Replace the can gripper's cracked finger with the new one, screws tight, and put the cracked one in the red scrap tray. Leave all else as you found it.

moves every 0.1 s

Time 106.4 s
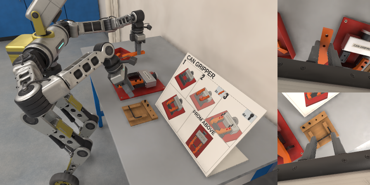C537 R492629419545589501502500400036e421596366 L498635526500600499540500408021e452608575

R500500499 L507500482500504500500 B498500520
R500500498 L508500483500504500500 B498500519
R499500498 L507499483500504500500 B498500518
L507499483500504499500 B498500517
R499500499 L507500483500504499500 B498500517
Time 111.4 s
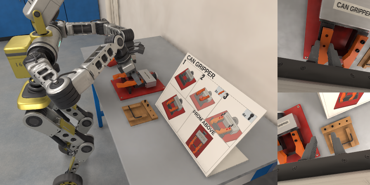C537 R499629441544589509520500402036e439596376 L486650492504600492536491407021e444605555

L500502500
hold
L499501502
L499501501501500501500
L500501501505500502500
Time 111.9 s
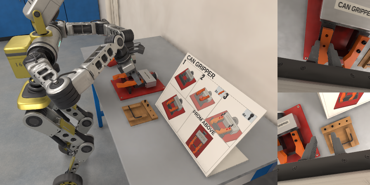C537 R499629441544589509520500402036e439596376 L486651492503600492536492407021e444605555

L500501500508501503500
L500501500506500502500
L501500500
L502500500
hold
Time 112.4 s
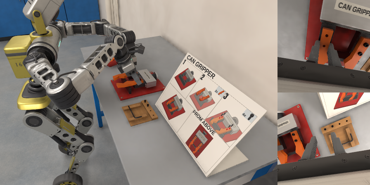C537 R499629441544589509520500402036e439596376 L486651492500600500536500407021e444604550

L502500500
hold
L501500500500500500500
hold
L501500500500500500514
L501500500500500500513
hold
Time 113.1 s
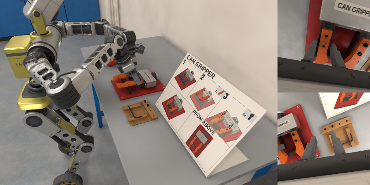C537 R499629441544589509520500402036e439596376 L487651492500600500536500407034e444604550

hold
L500499500
L500494500
L500486501
L497470502
L491457505
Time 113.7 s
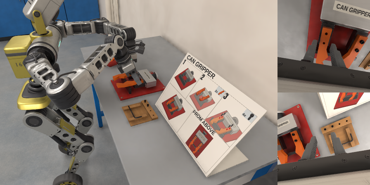C537 R499629441544589509520500402036e439596376 L486644492500600500536500407034e444600550

L475458513e494471523
L459467522e488467540
L450474527500500500500e484472545
L448477528e479472544
L448478528e477476541
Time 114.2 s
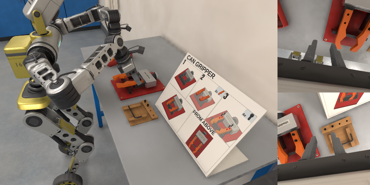C537 R499629441544589509520500402036e439596376 L466627503501600500536500407034e437585569

L451479526
L468488517
hold
L499500500
hold
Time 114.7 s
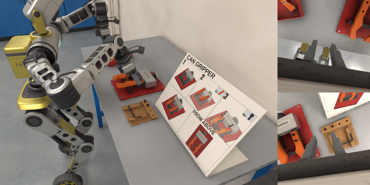C537 R499629441544589509520500402036e439596376 L452621510501600500536500407034e432581578

B500500501
B500500511
B500500529
R500500501 B500500545
R500500502 L500500502 B500500551
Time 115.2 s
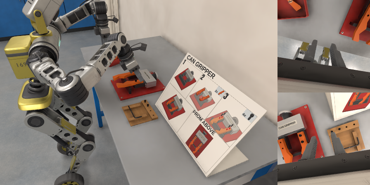C537 R501629448544589512525500403036e447596381 L451621515500600500541500409034e425581582

B500500545
B500500530
L500500499
R500500498
hold
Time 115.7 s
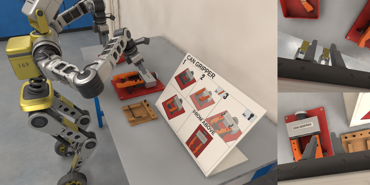C537 R505629464542589516536500407036e456596389 L447621524500600500551500414034e415581587

hold
L500500500
hold
hold
hold
R503506487494490503484
